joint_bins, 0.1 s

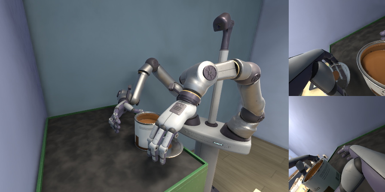R joints 20 29 111 -85 -53 111, 598 -218 76, 11 97 -23, 99 -11 0, 106, tips 18 -28 127, 30 130 128, 6 130 129, -19 130 125. L joints -31 49 60 -35 46 37, 674 -22 75, 1 -9 -100, -99 14 -3, 96, tips 17 7 137, 27 -105 138, 6 -107 138, -16 -102 134. Camera 993 139 343, -76 -58 -29, -61 80 1

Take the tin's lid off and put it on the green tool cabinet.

133 127 123 120 125 136 254 128 128 128 128 128 128 128 128 128 128 128 128 130 128 138 121 119 136 197 128 128 128 128 128 128 128 128 128 128 128 128
